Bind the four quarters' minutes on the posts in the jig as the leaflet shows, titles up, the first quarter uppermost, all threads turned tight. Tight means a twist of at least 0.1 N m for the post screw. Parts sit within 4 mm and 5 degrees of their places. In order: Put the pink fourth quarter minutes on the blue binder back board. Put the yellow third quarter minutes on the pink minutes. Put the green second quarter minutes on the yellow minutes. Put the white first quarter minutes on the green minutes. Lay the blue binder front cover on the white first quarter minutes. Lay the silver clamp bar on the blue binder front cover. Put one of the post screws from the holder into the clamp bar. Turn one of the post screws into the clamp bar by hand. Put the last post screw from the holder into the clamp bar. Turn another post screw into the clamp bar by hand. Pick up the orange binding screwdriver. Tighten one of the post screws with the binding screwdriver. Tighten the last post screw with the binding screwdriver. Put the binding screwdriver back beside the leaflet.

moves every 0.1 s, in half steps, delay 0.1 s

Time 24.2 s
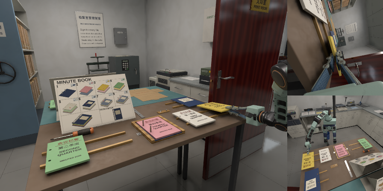C516 R628592485457510590495400509007e617522379

R404482451504498501500
R406484450504496501500e443458501
R410488449506494499500e446466498
R408486448e446468496
R410486449504496501500e447470494
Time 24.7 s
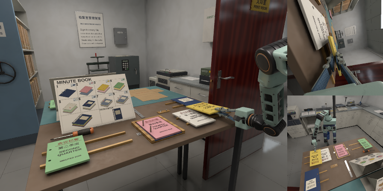C516 R601588470456507589494400505007e599507379

R408488450504496501500e449476493
R408492450506496499500e449480491
R408492450
R410494449504498501500
R410492449506496501500
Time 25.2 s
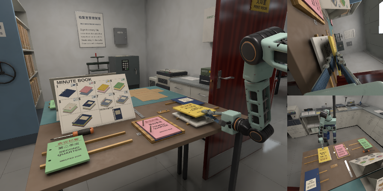C516 R579586458455505589493400503007e587501377

R410494449506496499500e450492487
R412494451504496499500e445492484
R408496450504496499500
R410496449
R412498451504498501500
